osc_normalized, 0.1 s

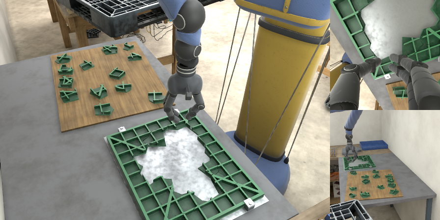R 627 -36 87, 1 -1 -100, 70 -71 2, 20, tips 0 -22 176, 15 21 178, -15 21 178. Base. Camera 1216 430 754, -55 -52 -65, -68 73 0

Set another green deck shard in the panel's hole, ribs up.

[-0.051, -0.143, 0.000, 0.005, -0.004, -0.069, 0.72, 0.000, -0.020, 0.003, 0.000, 0.013, 0.004, 0.000, 0.005, 0.008, 0.000, 0.000, 0.000]
